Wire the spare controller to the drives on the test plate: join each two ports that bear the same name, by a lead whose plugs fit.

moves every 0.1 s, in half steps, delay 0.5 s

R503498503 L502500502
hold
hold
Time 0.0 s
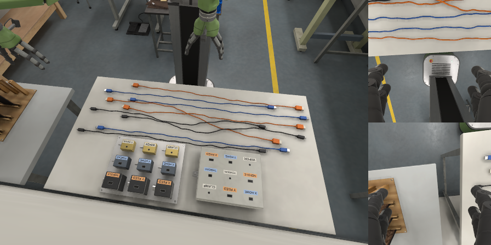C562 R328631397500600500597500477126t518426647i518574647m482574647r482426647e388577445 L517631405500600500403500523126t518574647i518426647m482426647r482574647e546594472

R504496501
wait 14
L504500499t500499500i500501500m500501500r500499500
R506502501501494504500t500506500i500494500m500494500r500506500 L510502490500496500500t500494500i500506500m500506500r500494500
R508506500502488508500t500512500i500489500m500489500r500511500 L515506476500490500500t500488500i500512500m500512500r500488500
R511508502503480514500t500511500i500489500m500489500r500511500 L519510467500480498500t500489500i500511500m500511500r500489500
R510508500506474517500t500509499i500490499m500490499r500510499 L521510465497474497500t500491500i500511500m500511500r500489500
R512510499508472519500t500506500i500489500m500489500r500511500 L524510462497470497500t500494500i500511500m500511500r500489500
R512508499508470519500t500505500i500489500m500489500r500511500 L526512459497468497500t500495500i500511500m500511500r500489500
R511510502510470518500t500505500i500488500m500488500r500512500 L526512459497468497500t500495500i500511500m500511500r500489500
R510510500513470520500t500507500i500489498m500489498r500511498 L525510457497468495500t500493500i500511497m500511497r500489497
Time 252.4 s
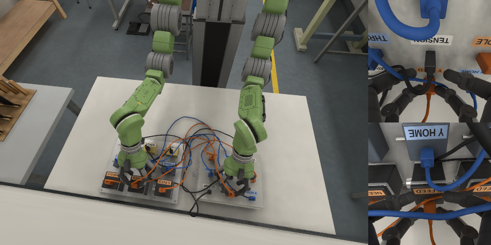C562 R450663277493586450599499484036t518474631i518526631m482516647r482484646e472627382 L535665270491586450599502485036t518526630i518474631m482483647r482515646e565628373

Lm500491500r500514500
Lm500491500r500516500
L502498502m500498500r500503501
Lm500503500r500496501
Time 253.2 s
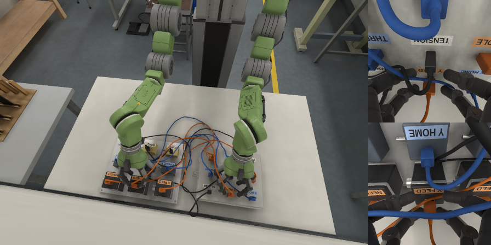C562 R450663278493586450599499484036t518474631i518526631m482516647r482484646e472627382 L535666270491587451599502485036t518526630i518474631m482474647r482528646e565628373

Rm500508500r500492500
Rm500513500r500487500
Rm500516499r500484499
Rm500508500r500493500
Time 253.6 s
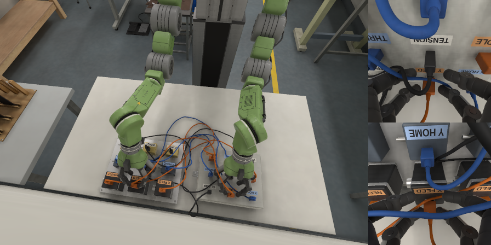C562 R450663278493586450599499484036t518474631i518526631m482516647r482484646e472627382 L536666270491587451599502485036t518526631i518474631m482478647r482522647e565628373

Rm500497500r500502501
Rm500492500r500506501
Rm500493500
Rr500503500
hold
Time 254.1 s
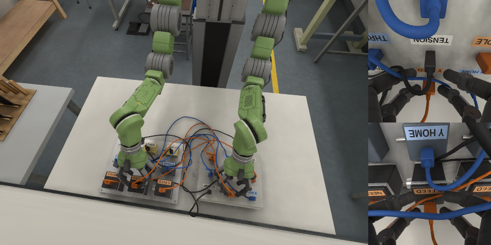C562 R450663278493586450599499484036t518474631i518526631m482527646r482475646e472627382 L536666270491587451599502485036t518526630i518474631m482479647r482522647e565628373

hold
R504490501501500504500 L502492502500500498500
R504482499501500506500 L502486500
R504478499501500506500 L502482498
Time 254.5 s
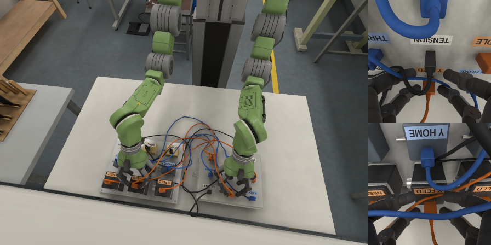C562 R450663278493586450599499484036t518474631i518526631m482523646r482477647e472627382 L535666270491586451599502485036t518526630i518474631m482479647r482522647e565628373

R504478499501498506500 L500480498500500498500
R504480499 L500484500
R502486502 L500490500
hold
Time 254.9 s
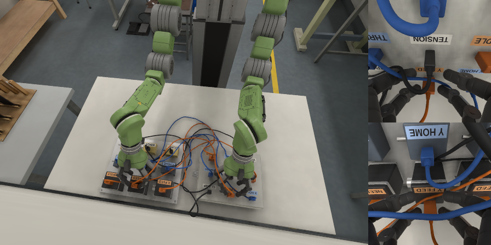C562 R450661277491587451599501484036t518474631i518526631m482522646r482479646e473626382 L536664270492587451599501485036t518526630i518474631m482479647r482521647e565628372

hold
hold
Lm500519496r500480495
Lm500521494r500479494
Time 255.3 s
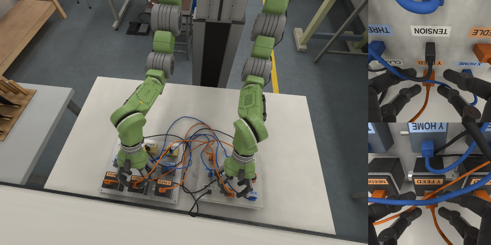C562 R451658277490587451599504485036t518474631i518526631m482522646r482479646e473625381 L535662269493587451599500485036t518526630i518474631m482479647r482521647e564626371

Lm500518494r500482494
Lm500514494r500487495
Lm500521490r500481492
hold
Lr500482491
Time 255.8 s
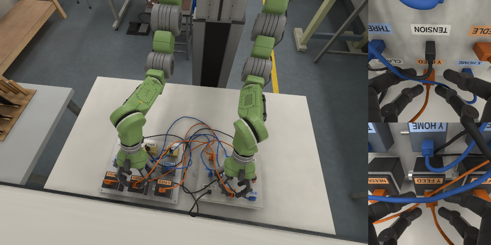C562 R451658277490587451599504485036t518474631i518526631m482522646r482479646e473625381 L535662269493587450599500485036t518526630i518474631m482490645r482509644e564626371

Lm500521489
hold
hold
Rm500482497r500520495
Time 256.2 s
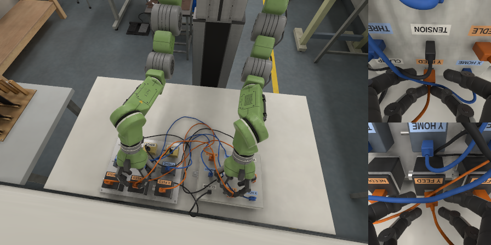C562 R451658277490587451599503485036t518474631i518526631m482522646r482479646e473625381 L535662269493587450599500485036t518526630i518474631m482491645r482508645e564626371

Rm500479495r500521494
Rm500481494r500518494
Rm500487494r500511496
Rm500480490r500518492
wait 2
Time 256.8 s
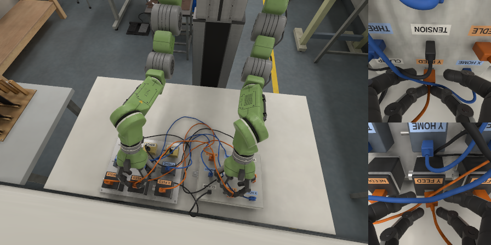C562 R451658277490587451599503485036t518474631i518526631m482510645r482492644e473625381 L535662269493587450599500485036t518526630i518474631m482491645r482508645e564626371

Rr500517492
hold
hold
R498500502500500498500
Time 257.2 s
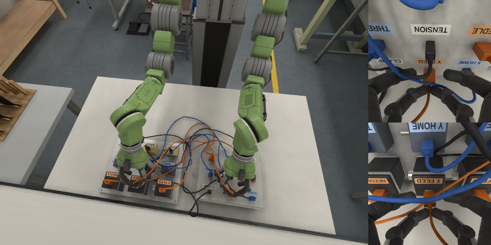C562 R451658277490587451599504485036t518474631i518526631m482509645r482493644e473625381 L535662269493587450599500485036t518526630i518474631m482491645r482508645e564626371

R497502503499500496500 L502502502
R497510503499500496500 L502510502
R498520502499500496500 L502520502
R499528504 L501528504
R498534502 L501534504
R500540502 L500540502
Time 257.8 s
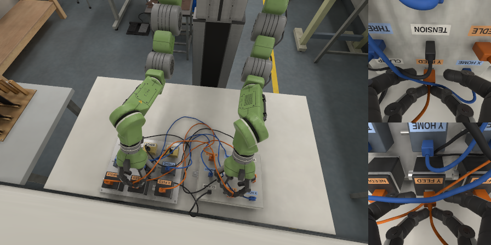C562 R450658277490587451599502485036t518474631i518526631m482509645r482493644e473625381 L535662269493586450599500485036t518526630i518474631m482491645r482508645e564626371

R500544500 L502546500
L502540502
L503536503
R501528504 L503528503
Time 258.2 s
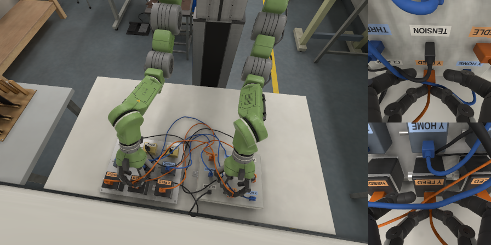C562 R450659277492586449599500485036t518474631i518526631m482509644r482493643e472625381 L535662269492585449599500485036t518526630i518474631m482491644r482508644e564626371

R501516504 L503518503
R501506504 L503506503
R501498506 L501498506
R501496506 L501498506
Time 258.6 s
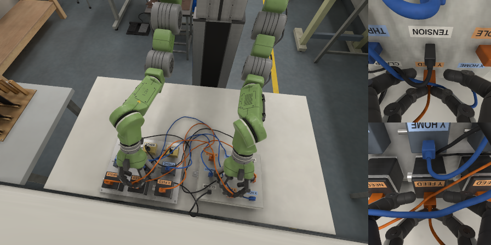C562 R450660276492585448599501485036t518474631i518526631m482508643r482493643e472625381 L535664268492585448599500485036t518526630i518474631m482491644r482508643e564627372

hold
L503498505
hold
L503500503m500501498r500501499
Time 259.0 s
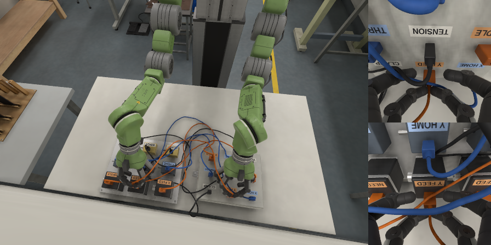C562 R450660276492586449599500485036t518474631i518526631m482508644r482493644e472625381 L535663268492586449599500485036t518526630i518474631m482491644r482508644e564627371

Lm500488498r500512498
Lm500488497r500512497
Lm500488497r500512497
Lm500484502r500517502
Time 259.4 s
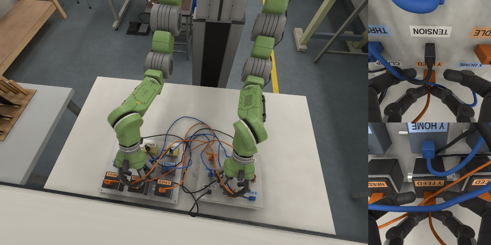C562 R450660277492586450599500485036t518474631i518526631m482508644r482493644e472625381 L535663268492586450599500485036t518526630i518474631m482491645r482508644e564627371

Lm500489504r500512505
Lm500494504
Lr500502503
Lm500501501
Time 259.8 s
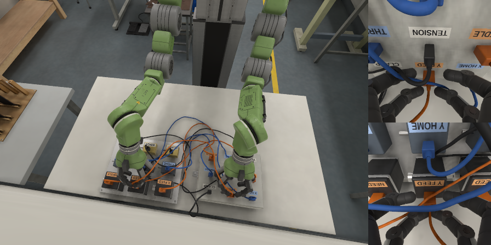C562 R450660277492586450599500485036t518474631i518526631m482508644r482492644e472625381 L536664269493587451599500485036t518526630i518474631m482482642r482517641e564627371

hold
Lm500500501
hold
hold
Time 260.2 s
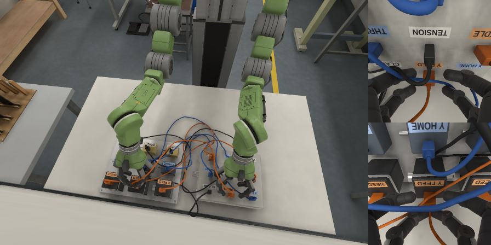C562 R450660277492586450599500485036t518474631i518526631m482508644r482492644e472625381 L536663269493587451599500485036t518526630i518474631m482470646r482529646e564627371

Rm500500498r500498499
Rm500512498r500488498
R501500504
Rm500512497r500488497
Rm500517502r500483502
Rm500512504r500488504
Rm500507504
Rm500501503r500498503
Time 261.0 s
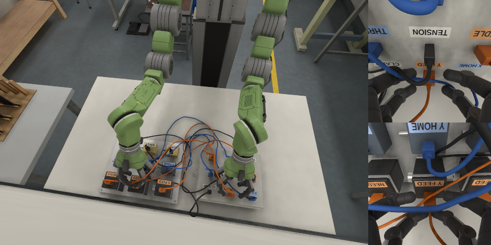C562 R450660277492587451599500485036t518474631i518526631m482513642r482487643e472625381 L536663269493587450599500485036t518526630i518474631m482470647r482528646e564627371

hold
hold
hold
R503482512 L503482512
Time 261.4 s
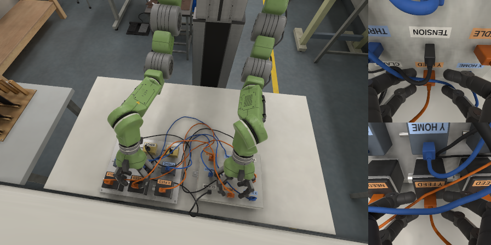C562 R450660277492587451599500485036t518474631i518526631m482528644r482472644e472625381 L535663269493587450599500485036t518526630i518474631m482470647r482528646e564626371

R505464521 L505462521
R506444534 L507442531
R506434544 L510430543
R505430556 L512424555
R505432567 L516424562
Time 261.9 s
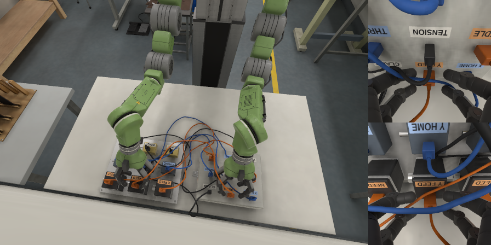C562 R450659277492587451599500485036t518474631i518526631m482529647r482471647e472626381 L536662269493587451599500485036t518526631i518474631m482471647r482528646e564627372

R503438575 L522430569
R500448580 L525440574
R497458587 L529450582
R496466589 L534460585
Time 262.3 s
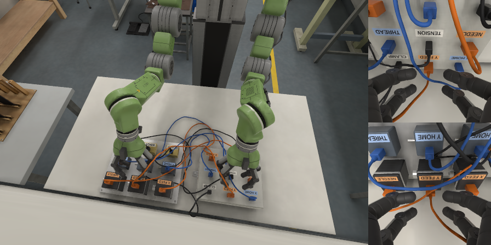C562 R451648284492586450599500485036t518474631i518526631m482529647r482471647e472628383 L537651276492586450599500485036t518526630i518474631m482471647r482529646e565628374

R495476579 L532472577
R495486567 L529482563
R495494548 L521492547
R497496533 L515496531
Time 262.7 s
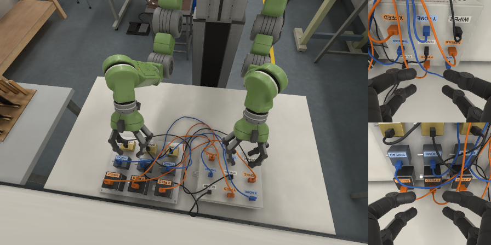C562 R451636300492586450599500485036t518474631i518526631m482529647r482471647e471632387 L541637291492586450599500485036t518526630i518474631m482471647r482529646e566630379

R499498521 L510498518
R499498513 L507498511
L504500507
hold
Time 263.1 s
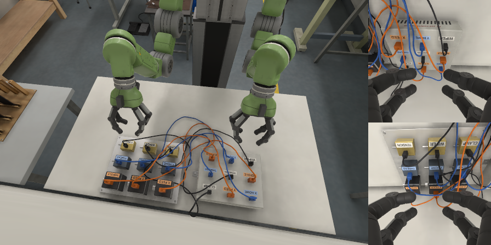C562 R449631316492586450599500485036t518474631i518526631m482529647r482471647e470636394 L547631306492586450599500485036t518526630i518474631m482471647r482529646e569632388

hold
hold
hold
hold
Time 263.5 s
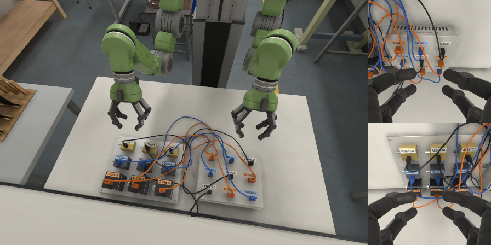C562 R449631320492586450599500485036t518474631i518526631m482529647r482471647e470637397 L549631309492586450599500485036t518526630i518474631m482471647r482529646e571633391

hold
hold
hold
hold
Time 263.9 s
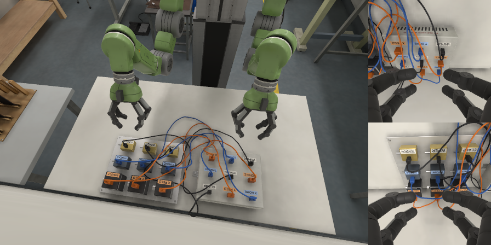C562 R449631320492587451599500485036t518474631i518526631m482529647r482471647e470637397 L549631310493587450599500485036t518526630i518474631m482471647r482529646e571633391

hold
hold
hold
hold
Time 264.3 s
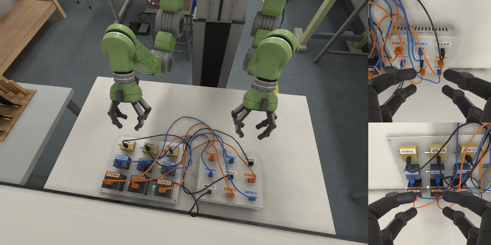C562 R449631320492587451599500485036t518474631i518526631m482529647r482471647e470637397 L549631310493587450599500485036t518526630i518474631m482471647r482529646e571633391

done
